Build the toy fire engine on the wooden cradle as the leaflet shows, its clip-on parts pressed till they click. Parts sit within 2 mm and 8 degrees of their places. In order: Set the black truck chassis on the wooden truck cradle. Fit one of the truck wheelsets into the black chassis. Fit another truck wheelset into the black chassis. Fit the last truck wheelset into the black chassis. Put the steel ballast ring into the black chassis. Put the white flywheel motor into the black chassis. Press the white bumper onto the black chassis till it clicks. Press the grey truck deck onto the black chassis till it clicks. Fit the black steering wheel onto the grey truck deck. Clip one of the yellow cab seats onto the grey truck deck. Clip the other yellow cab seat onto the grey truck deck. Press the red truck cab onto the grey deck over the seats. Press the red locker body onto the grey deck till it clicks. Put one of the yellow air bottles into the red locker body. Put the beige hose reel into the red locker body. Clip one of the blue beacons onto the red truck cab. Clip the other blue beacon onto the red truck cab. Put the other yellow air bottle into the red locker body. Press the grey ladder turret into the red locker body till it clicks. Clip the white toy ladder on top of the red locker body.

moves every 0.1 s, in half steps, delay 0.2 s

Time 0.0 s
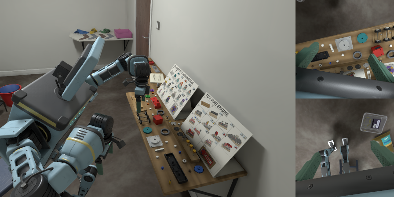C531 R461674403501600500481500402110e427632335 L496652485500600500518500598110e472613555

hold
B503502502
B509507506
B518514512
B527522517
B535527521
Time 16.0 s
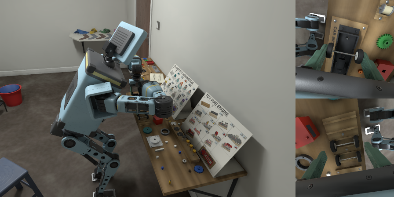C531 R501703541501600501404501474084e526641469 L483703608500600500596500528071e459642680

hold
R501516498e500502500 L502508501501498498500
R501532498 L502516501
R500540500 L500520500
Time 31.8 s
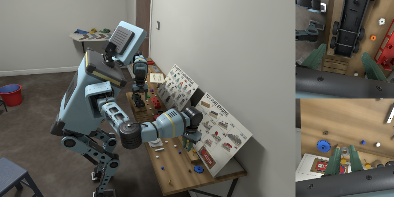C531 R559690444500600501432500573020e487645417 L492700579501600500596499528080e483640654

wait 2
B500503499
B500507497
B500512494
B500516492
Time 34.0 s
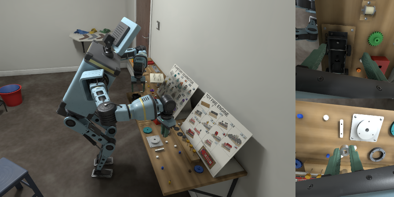C531 R529690472500600501446500584020e453645460 L487700616501600500599499510080e492640694

B500528487
B500525488
B501522489
B501518491
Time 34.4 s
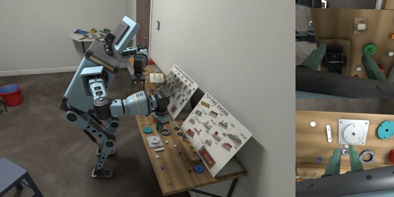C531 R522690480500600501450500586020e446645471 L487700626501600500600499506080e495640702

B500514493
B500510495
B500507497
hold
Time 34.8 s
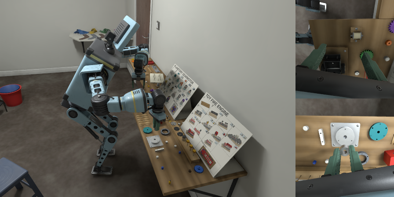C531 R519690484500600500452500588020e443645476 L487700631501600500600499503080e497640707

hold
hold
R492502529500502500500 L503500529500498500470
R483504565 L507500566500494500500
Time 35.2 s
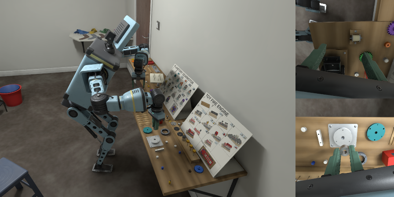C531 R518690485500600500452500588020e442645477 L487700632501600500600499503080e497640707

R476504592500504500500 L507500595500492500500
R470504605502506501500 L505502609500490500500
R467506612502506501500 L502502616500488500500e427502619
R467508618500506500500e521496507 L500500622500486500500e411500616
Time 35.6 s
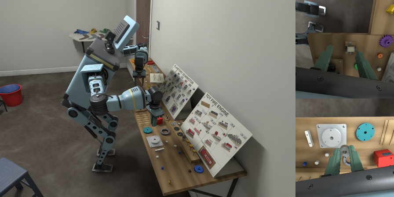C531 R514691500500600500454500589020e441646477 L488700647501600500600499508050e488641727

R467508623500508500500e533490510 L498500626500486500500e396506610
R467506623502508501500e544490514 L498500627500486500500
R465508622501506503500 L496502627502486501500
R467506623502508501500 L496500627502486501500
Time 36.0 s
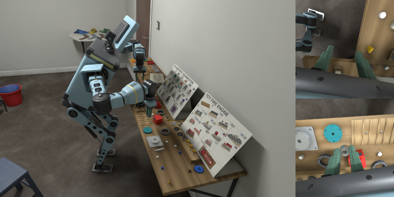C531 R507693526501600500459500591020e448645479 L488700674501600499598499518050e465642751

R467508623502508501500 L494502626502484501500
R467508623502508501500e584492547 L493502628500484500500
R468508619500508500500e590486560 L491500627500484500500
R468508621500508500500e595486573 L489500626502484501500
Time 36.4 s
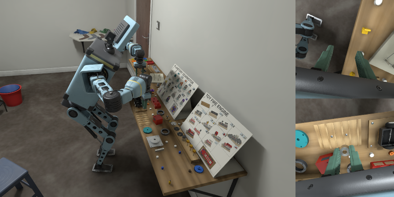C531 R500695553500600500464500593020e464644487 L486700702500600500596500529050e437646764

R468508621502506501500 L488502625502484501500
R467508618502506501500 L488502625501484498500
R471508609500506500500 L488500625501484498500
R474512596500506500500 L487500627502486501500
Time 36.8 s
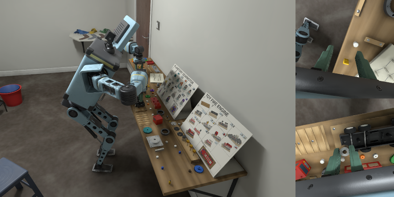C531 R492696580500600500469500595020e485642506 L484700730500600500591500541050e414648767

R480516576e543500577 L486500624502486501500e456514496
R484520556502502501500 L486502624503484499500
R492514529 L486502624503484499500
L483500626502486501500
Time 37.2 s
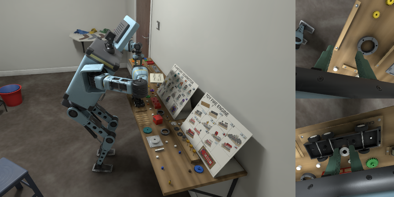C531 R487699599500600500473500596020e496642524 L480701758500600500586500551050e403650766

R500500500 L484500624502486501500
L485502622503488499500e509500504
L486504614503490499500e517502505
L487506601502490501500e524498504
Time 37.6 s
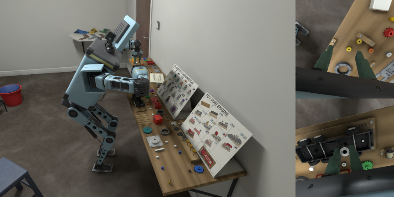C531 R486701602500600501473499596020e496643525 L476701785500600500580500560050e403650766

L491512581502492501500e526496505
L495516557502494501500e523498503
L500512530e513500501
Le504500500
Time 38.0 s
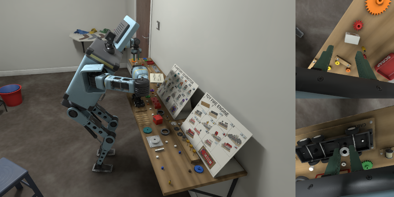C531 R486701602500600501473499596020e496643525 L472703805499600500576501565050e408649766

hold
hold
L500500500
hold
